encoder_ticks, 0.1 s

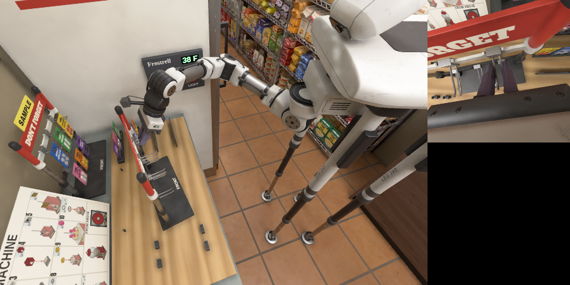R joints 39 101 -71 99 87 -79 31, 818 155 1147, 45 28 -85, 52 -85 0, 14. Torso joints 666. Base. Camera 529 583 1683, 5 -62 -78, -100 -6 -1
2497,3195,1240,3174,3043,1148,2400,14,666,0,0,2048

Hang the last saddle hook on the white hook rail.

2497,3195,1240,3174,3043,1148,2400,27,666,0,0,2048
